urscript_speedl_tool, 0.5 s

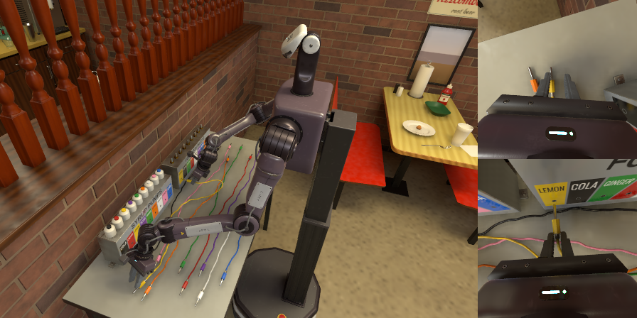R -188 1037 1186, -40 91 13, 31 0 95, 13. L -344 1060 626, -28 91 -32, -76 0 64, 27. Base. Camera 1878, 3 60 80, 100 -5 0

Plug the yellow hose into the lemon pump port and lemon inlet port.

speedl(in_tool([0.000, 0.001, -0.001, 0.00, 0.00, 0.00]), a=5) # right
rq_move(255) # right
speedl(in_tool([-0.022, 0.000, -0.052, 0.00, 0.00, 0.00]), a=5) # left
rq_move(193) # left
set_base([0.000, 0.000, 0.000])
